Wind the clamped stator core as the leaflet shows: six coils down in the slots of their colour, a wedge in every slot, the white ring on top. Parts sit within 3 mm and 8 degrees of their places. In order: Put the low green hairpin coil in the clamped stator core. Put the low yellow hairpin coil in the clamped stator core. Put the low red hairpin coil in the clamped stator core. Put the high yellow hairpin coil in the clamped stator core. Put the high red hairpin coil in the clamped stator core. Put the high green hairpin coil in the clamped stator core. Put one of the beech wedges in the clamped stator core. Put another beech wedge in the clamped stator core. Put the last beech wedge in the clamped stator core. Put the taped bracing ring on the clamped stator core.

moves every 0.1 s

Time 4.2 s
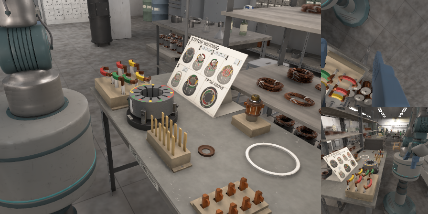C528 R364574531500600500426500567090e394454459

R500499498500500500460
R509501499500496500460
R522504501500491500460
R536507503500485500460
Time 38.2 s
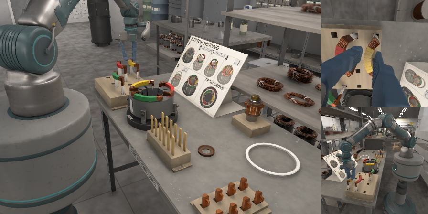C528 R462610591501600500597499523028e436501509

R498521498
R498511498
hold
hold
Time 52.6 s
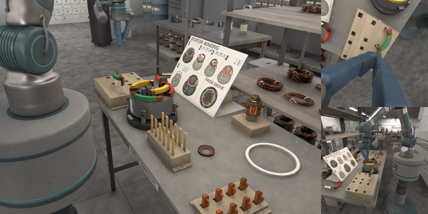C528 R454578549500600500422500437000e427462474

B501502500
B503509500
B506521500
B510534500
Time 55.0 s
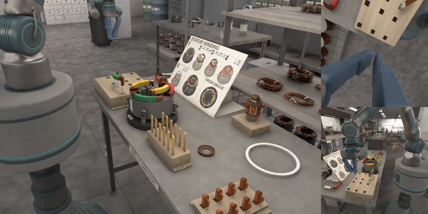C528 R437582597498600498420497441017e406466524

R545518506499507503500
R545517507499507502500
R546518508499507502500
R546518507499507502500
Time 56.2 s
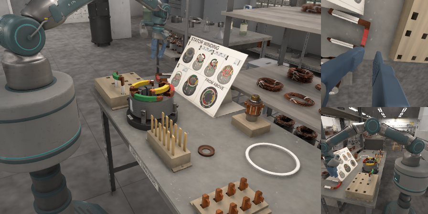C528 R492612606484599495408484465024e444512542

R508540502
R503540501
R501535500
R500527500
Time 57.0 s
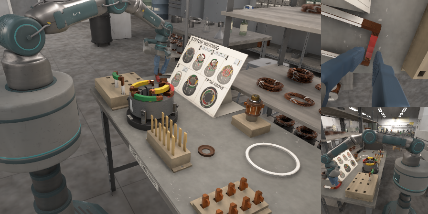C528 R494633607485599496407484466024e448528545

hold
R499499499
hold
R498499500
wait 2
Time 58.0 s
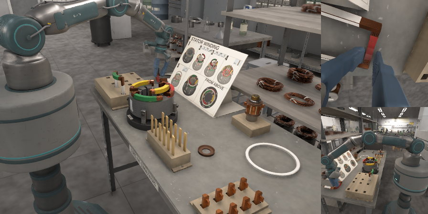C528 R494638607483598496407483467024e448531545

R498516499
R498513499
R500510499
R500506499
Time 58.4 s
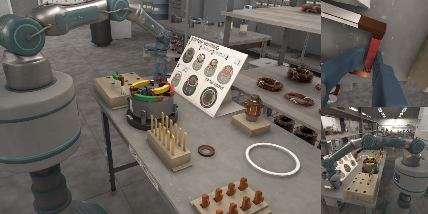C528 R494644607483598496407483467024e449536545

hold
hold
R499499499501500500490
R499499499501500500490
R499499499500500500476
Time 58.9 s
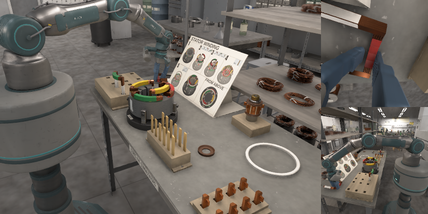C528 R494644607483599497407483467024e449536545

hold
hold
hold
hold
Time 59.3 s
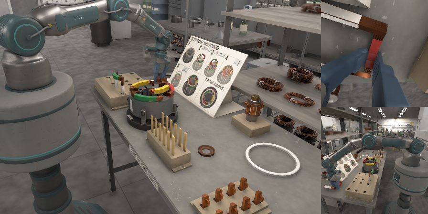C528 R494644607483599497407483467016e449536545

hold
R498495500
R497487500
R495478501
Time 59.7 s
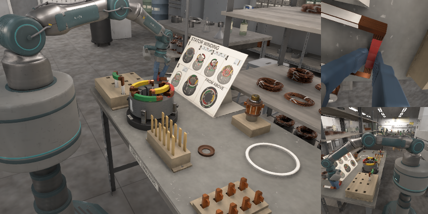C528 R493641607483598497407482467016e449534545

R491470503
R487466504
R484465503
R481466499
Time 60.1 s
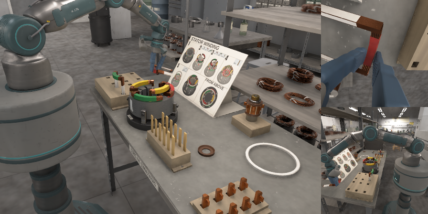C528 R487628609483599497407483467023e445522545

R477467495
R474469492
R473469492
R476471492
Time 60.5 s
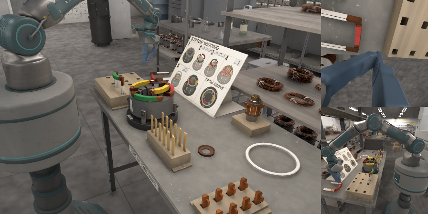C528 R477615607484599497407484467000e438505543

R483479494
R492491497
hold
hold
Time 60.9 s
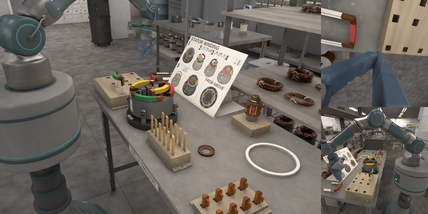C528 R474611606483599497407483467000e435500541

hold
R509510502500498500524
R520522506500496500500
R528533509500495500500
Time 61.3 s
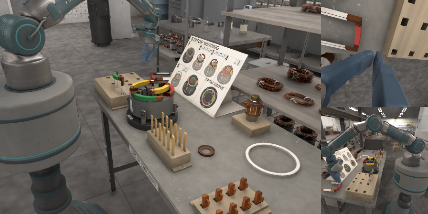C528 R479618608483598496409483463014e438506543

R530537509501495500500
R521539505501496500500
R510538502
R501533500501499499500
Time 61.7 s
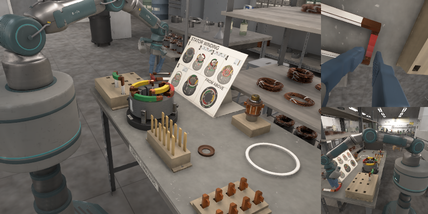C528 R487635610482598495411482459024e445526547

R497527498
R497521499
R499516499500500499500
R500508499
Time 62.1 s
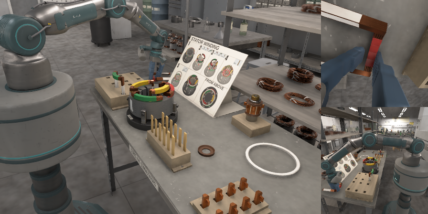C528 R487644610483598495411483459024e445533548

R499501499
hold
hold
R499499499500500500476
hold
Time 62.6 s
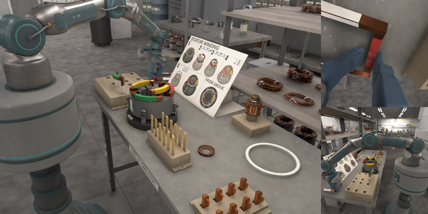C528 R487644610484599495411483459023e445533548

hold
hold
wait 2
R499496499
R499493499
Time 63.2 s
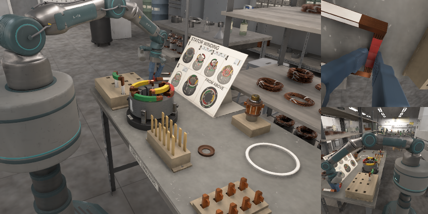C528 R487644610484599495411483459016e445533548

R500489499
R500487499
R500487499
R499487499
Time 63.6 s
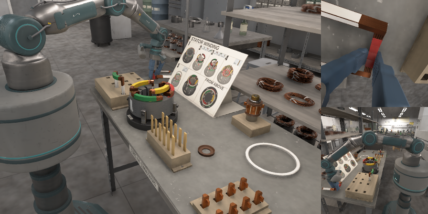C528 R487640610483598495411483459016e445530548

R500489499
hold
hold
hold
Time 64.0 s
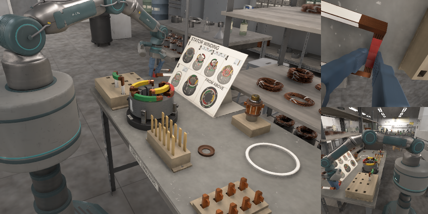C528 R487638610483598495411483459016e445529547

hold
hold
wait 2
R498486496
R495474494
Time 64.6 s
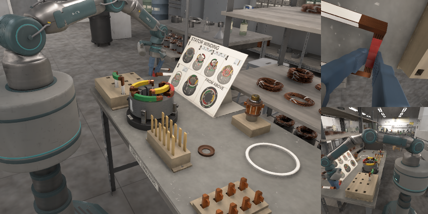C528 R486635610483598495411483459016e444527547

R493466492500499499500
R491467489499499499500
R489467482497497499500
R485467474495495498500
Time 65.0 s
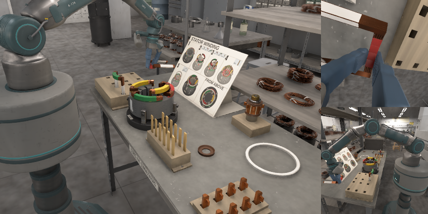C528 R482621604485599493412483456016e441512544

R482467470494495498500
R482468468493494498500
R487475465491492498500
R491483461488489497500
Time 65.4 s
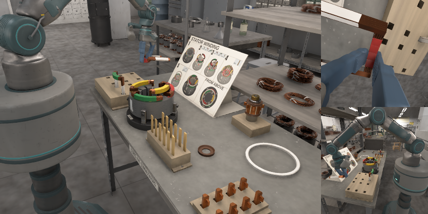C528 R475610590489597480416481449016e435496539

R497492456485485496500
R503497453482481495500
R507497453480480494500
R509494456480480494500
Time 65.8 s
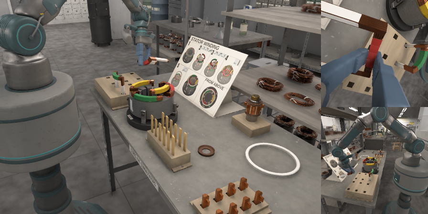C528 R476609570504589455431470434016e431492538

R511490460480480494500
R513488463480479494500
R514486467481479494500
R514485472481480495500
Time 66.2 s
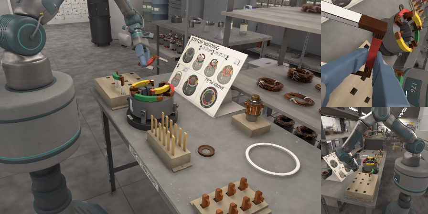C528 R482604555527573437449455427016e428490539

R515483477482480495500
R516482481483480495500
R515482485483481495500
R514482489483481495500
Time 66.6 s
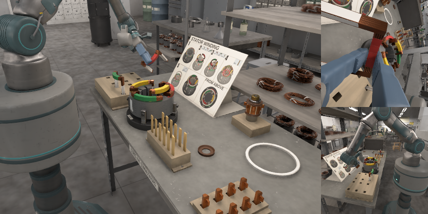C528 R488598548550553431467438428016e425489540

R514482494484481495500
R513482498485482495500
R511483501486482495500
R510484504487482495500
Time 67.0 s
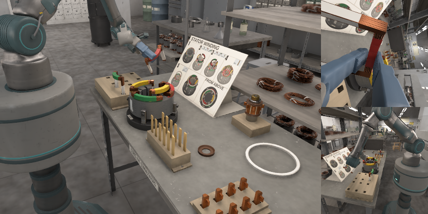C528 R494591547571534439481425437016e422489541

R508485506487482496500
R507486508487483496500
R505488511488483496500
R503489513489484496500
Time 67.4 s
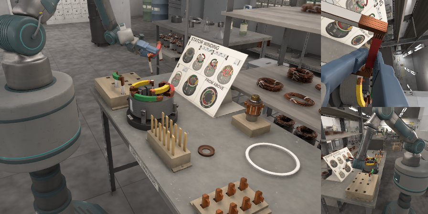C528 R497586552586520454492414449016e420489542

R501490515489484496500
R500491516490484496500
R498492516490484496500
R496493517491484497500
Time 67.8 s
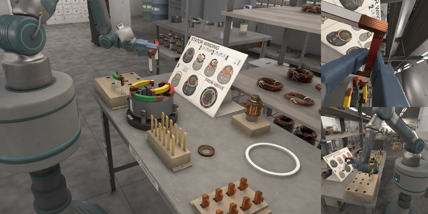C528 R496582559596509474498407462016e418489544

R494495519491484497500
R492496520491484497500
R490498520491484497500
R489498520492484497500
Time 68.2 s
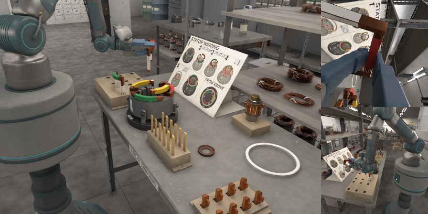C528 R493582569600503497502403476016e416489545

R486499520493483497500
R484500520493483497500
R481501520492483497500
R480502520493483497500
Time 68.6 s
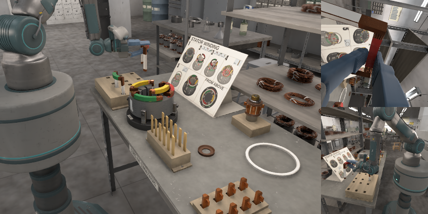C528 R486582578598499522502401488016e415490546

R477504520493483498500
R475506519493483498500
R476509516495485498500
R480514512496488498500
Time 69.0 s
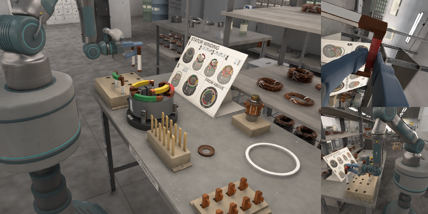C528 R475586587590499544501400497016e413492548

R489519507498492499500
R496520502499497500500
R500512499
R500503498
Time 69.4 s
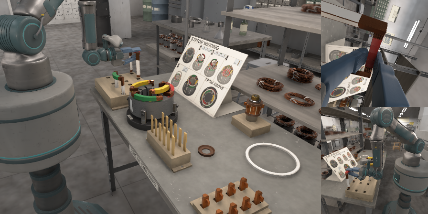C528 R473594588588500548500400499016e415499552

hold
hold
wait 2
R501498499
hold
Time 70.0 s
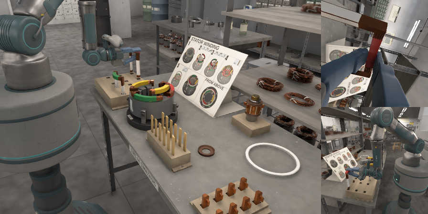C528 R474594588588500548500400499016e415499552

R501498498
hold
hold
hold
R500501501500501500500
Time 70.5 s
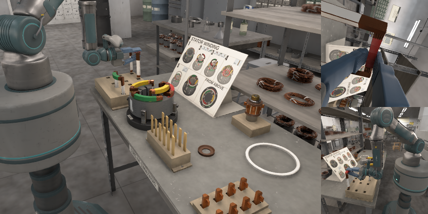C528 R474594588588500548500400499016e415499552

R499505502500503500500
R499506501
R499504500500501500500
R500504499
